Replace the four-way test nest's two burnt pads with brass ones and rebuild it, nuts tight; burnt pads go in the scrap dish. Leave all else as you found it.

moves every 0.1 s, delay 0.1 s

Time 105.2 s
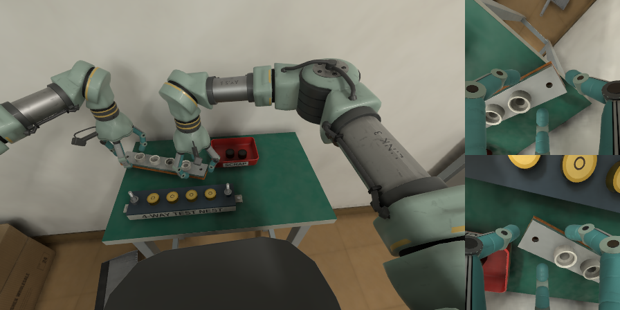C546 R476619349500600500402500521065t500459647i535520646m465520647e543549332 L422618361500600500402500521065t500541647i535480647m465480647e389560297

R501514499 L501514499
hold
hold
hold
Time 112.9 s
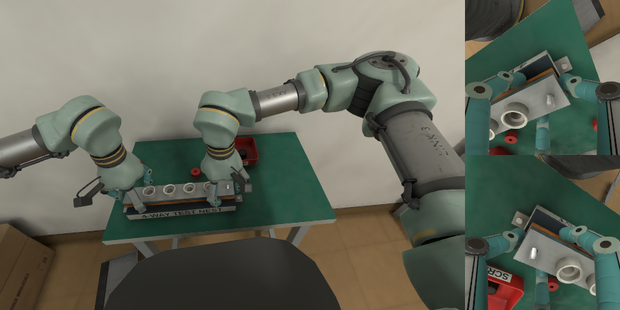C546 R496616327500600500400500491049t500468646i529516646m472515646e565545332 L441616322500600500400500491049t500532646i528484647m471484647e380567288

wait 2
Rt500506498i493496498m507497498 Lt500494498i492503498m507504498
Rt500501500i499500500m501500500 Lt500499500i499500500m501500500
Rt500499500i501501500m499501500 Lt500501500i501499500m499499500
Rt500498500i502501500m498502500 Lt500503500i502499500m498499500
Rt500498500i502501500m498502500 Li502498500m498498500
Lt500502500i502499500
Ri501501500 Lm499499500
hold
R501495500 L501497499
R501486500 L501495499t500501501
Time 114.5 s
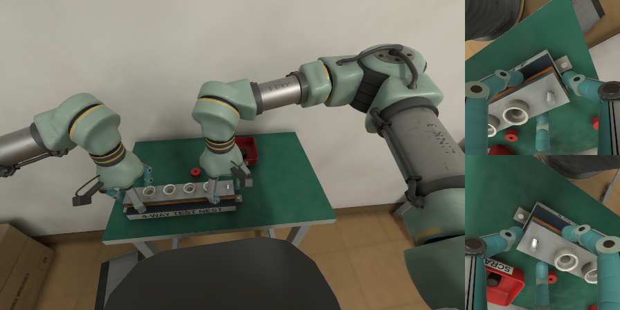C546 R496610327500600500401500490056t500464646i532518647m468518647e565541332 L441614322500600500400500491057t500537647i532482647m468482647e380566288

R493484506500479500500t500499500 L500485499
R492493508500476500500 L500483499
R492498509500474500500i500501500 L500481500
R491498509500473500500 L500478503
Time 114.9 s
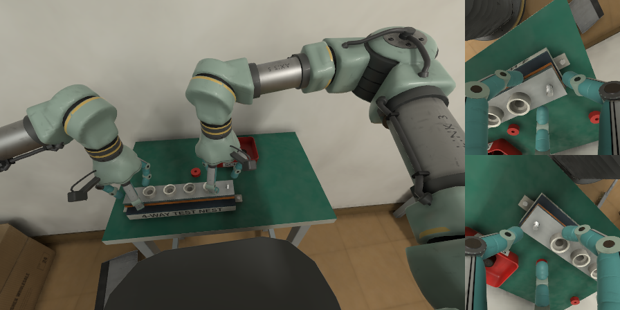C546 R494603329500600500404500471057t500463646i532518647m468518647e564536331 L441610322500600500400500491057t500537646i532482647m468482647e380563289

R491498509501473500500 L498479507
R491499508501474500500 L495483513
R491499508500474500500 L493488518
R492499508500474500500 L491493522
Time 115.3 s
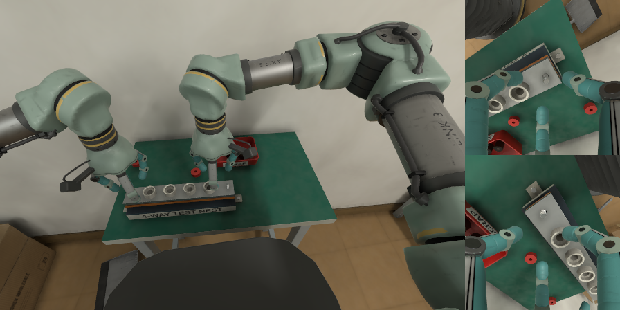C546 R491603332500600500416500446058t500463646i532519647m468518647e560534331 L440604323500600500400500491057t500537646i532482647m468482647e380559289

R491499509500473500500 L490496524500501500500
R491499509500473500500 L490498524
R491499508500473500500 L490498524
R492498508500474500500 L490498524
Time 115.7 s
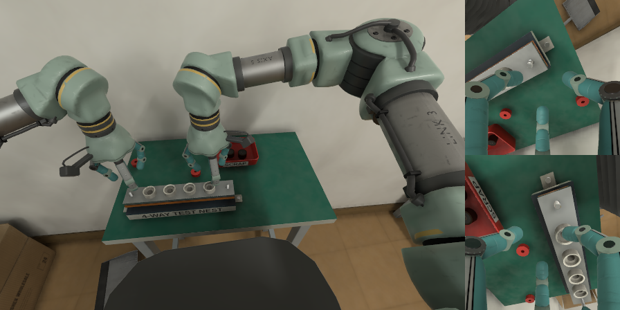C546 R488603335500600500434500424058t500463646i532519647m468518647e557533330 L437603331500600500400500491057t500537646i532482647m468482647e381557290

R492498508501474501500 L490498525
R492498509501474501500 L490499525
R492499509500473501500 L491499525
R491499509500473500500 L490499524
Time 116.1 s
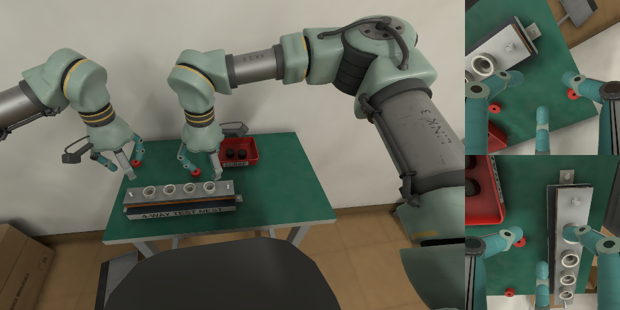C546 R485603338500600500461500408058t500463646i532519647m468518647e554532330 L433603339500600500400500492057t500537646i532482647m468482647e383556292

R491499508500473500500 L490498524
R491499508501474500500 L490498524500501501500
R492499509500474500500 L490498524
R492499508500474500500 L491499524
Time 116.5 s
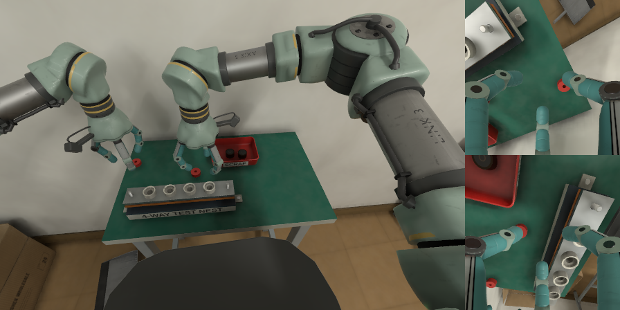C546 R482603341500600500488500401058t500463646i532519647m468518647e550532330 L430603347500600500400500492057t500537646i532482647m468482647e385554294

R492498509500473500500 L491501524
R491498508500473500500 L491504523
R491499509501473500500 L491508521
R491499508500474500500 L493512518
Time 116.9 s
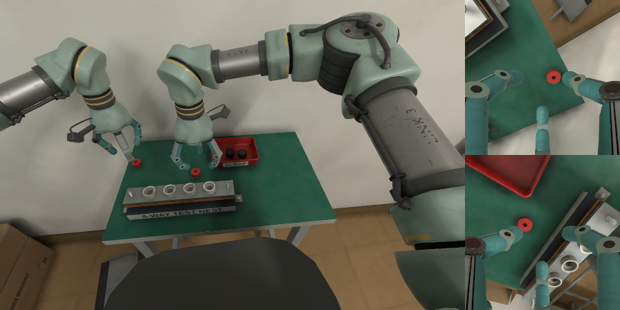C546 R479603344500600500513500401058t500463646i532519647m468518647e547531330 L427604354500600499400500492057t500537646i532482647m468482647e388554296

R492499508500474500500 L495516514
R492498508500474501500 L497517509
R492503508500474501500 L498516506501501500500
R492513508501475501500 L499514503
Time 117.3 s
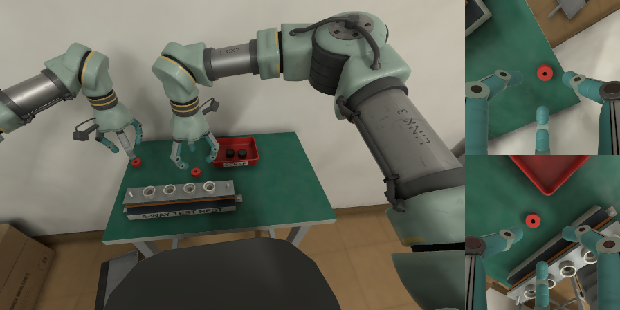C546 R476603347500600500543500410058t500463646i532519647m468518647e543531329 L425609359500600499400500493057t500537646i532482647m468482647e390556298

R494524506500479500500 L500512501
R496531504501486500500 L501510500
R498529502500492500500 L501507499
hold
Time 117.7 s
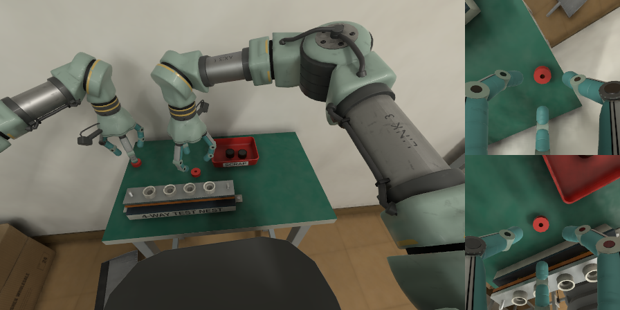C546 R474610349500600500561500421058t500463646i532519647m468518647e540537330 L425613360500600500400500493057t500537646i532482647m468482647e390559298

R501509500
hold
hold
hold
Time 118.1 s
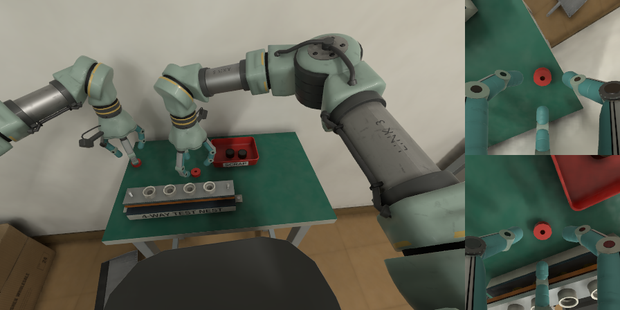C546 R474614349500600500563500422058t500463646i532519647m468518647e540538330 L425614360500600500400500493057t500537646i532482647m468482647e390559298

R501502499500504500500t500503500i497498500m503499500 L501504499t500497500i496502500m504502500
R502505500500507500500t500505500i495497500m505498500 L501511499t500495500i495503500m505503500
R502512500500509500500 L501517499i495503500m505503500
R502518501501509500500t500505500i495497500m505498500 L501520499t500495500i495503500m505503500
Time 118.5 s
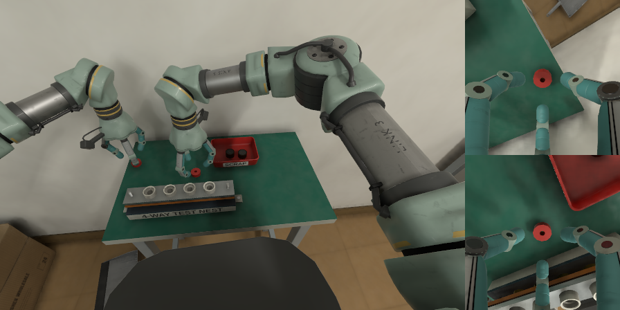C546 R474615349500600500559500420051t500467646i529517647m471517647e540539330 L425616360500600500400500493050t500533646i529484647m472484647e390560298

R502522500501507500500t500505500i496497500m505497500 L501520499t500495500i496502500
R501523500t500501499i498499499m502498499 L501518499t500499500i497501499m503501499
R501516499t500505499i493496498m507496498 L501511499t500495499i492504498m507504498
Rt500502500i497499499m503499499 L501506499t500498500i497502499m503502499
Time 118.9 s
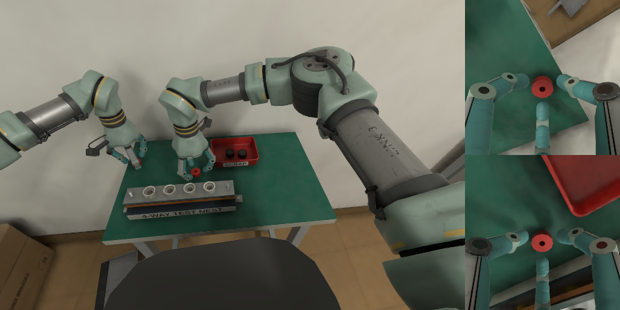C546 R474622350500600500554500416041t500471646i525514646m475514646e540543331 L425622360500600500400500493041t500529646i524486647m476486646e390564298

Rt500506499i493496498m507496498 Lt500494498i493504497m507504497
Rt500498501i502501501m498501501 Lt500501501i503498501m497498501
Rt500498501
R501499499
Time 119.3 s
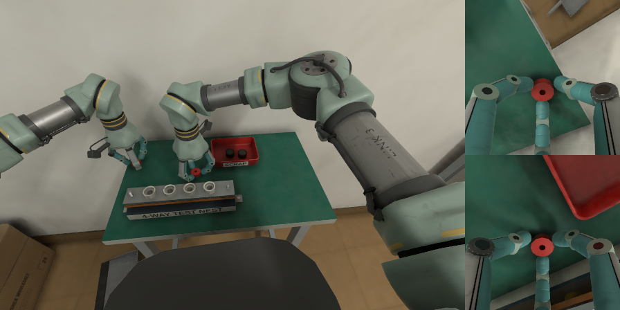C546 R474623350500600500553500415033t500474646i521512645m479512645e539545331 L425624360500600500400500493033t500526646i520488645m479488645e390565298

Rt500504500i498499501m502499501 Lt500496500i498501501m502501501
Rt500505500 Lt500494500i496502500m504502500
Rt500505500i496498500m504498500 Li495503500
Rt500505500i495497500m505497500 Lt500495500i495503500m505503500
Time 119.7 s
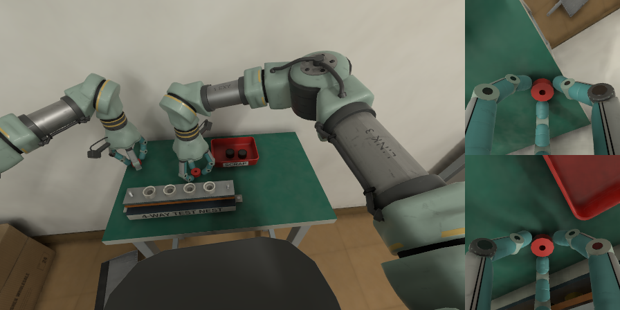C546 R474624350500600500553500415031t500477647i520512647m480512647e539545331 L425624360500600500400500493030t500522647i520488647m480488647e390565298

Rt500505500i495497500m505497500 Lt500495500i496503500
Rt500505500 Lt500497500i498501500m504503500
Rt500503499i495497498m505497498 Lt500496498i495503497m505503498
Rt500510495i487493493m513492493 Lt500490495i486508493m513507493
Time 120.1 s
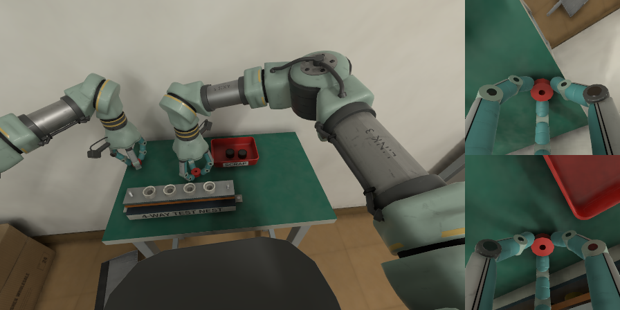C546 R474623350500600500553500415025t500480647i518511648m482511648e539545331 L425623360500600500400500493026t500520647i518489647m482489647e390565298

Rt500516491i480488487m520488487 Lt500483491i479512487m520511487
Rt500517491i479487486m522487486 Lt500483491i478513487m521512487
R501497499i479488487m521488487
R501487498500499500500i480488488 L501496499t500484492i478513487
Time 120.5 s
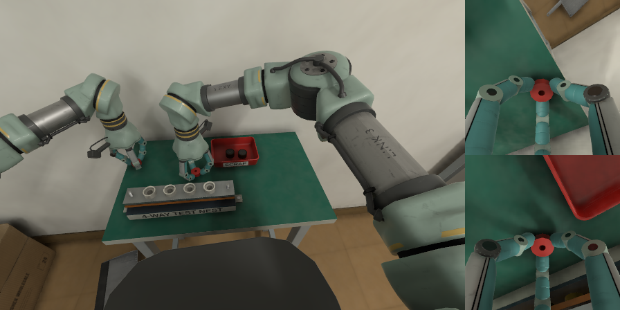C546 R474624350500600500553500415022t500481646i516510646m483510646e539545331 L425624360500600500400500493022t500519646i517490646m484491646e390565298

R502477498500497500500 L501493499m520510489
R505472496500490500500 L501490499
R507475494500484500500 L501488498
R510481492500478500500 L502486497
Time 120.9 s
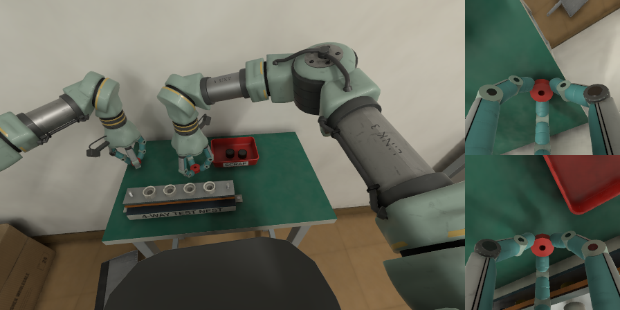C546 R475617349500600500560500420022t500481646i516510646m483510646e541540331 L425622360500600500400500493022t500518646i517490646m484490646e390564298

R510487491500475500500 L502485496
R511489490500474500500 L503484494
R511490490499474500500 L504483491
R511491490499474500500 L505483487
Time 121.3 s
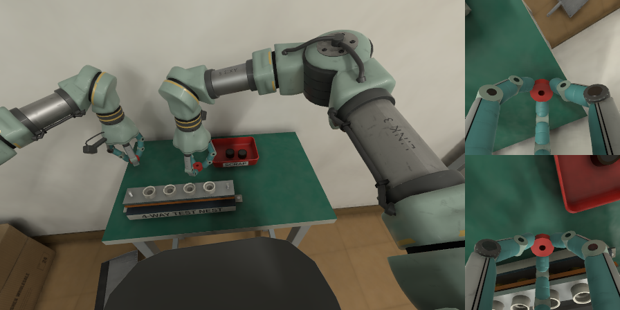C546 R477614346500600500579500438022t500481646i516510646m483510646e544536330 L425617359500600500400500493022t500518646i517490646m484490646e389562297

R511491490500474500500 L507484483
R511491490500473500500 L507485481
R511490490500474500500 L508486480
R511491490500474500500 L508486479
